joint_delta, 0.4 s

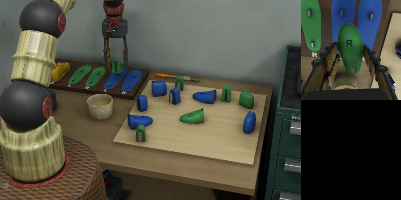R joints -2 45 21 58 -1 60 -5, 763 28 894, -7 -1 -100, 13 -99 0, 51. Torso joints 225. Base. Camera -886 -600 1822, 81 24 -53, 27 -96 -2

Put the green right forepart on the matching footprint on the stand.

R438623437372512564634491 B500500500
